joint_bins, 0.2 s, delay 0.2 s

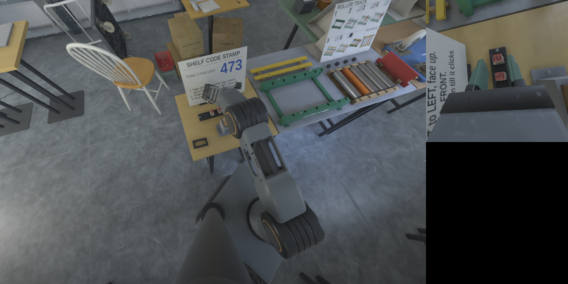R joints -61 67 64 121 -71 127, 469 418 873, 67 -46 -58, -57 -82 1, 38. Torso joints 522. Base. Camera -16 202 1525, 29 23 -93, 62 -78 0

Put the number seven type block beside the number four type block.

128 131 126 127 129 129 103 128 128 128 128
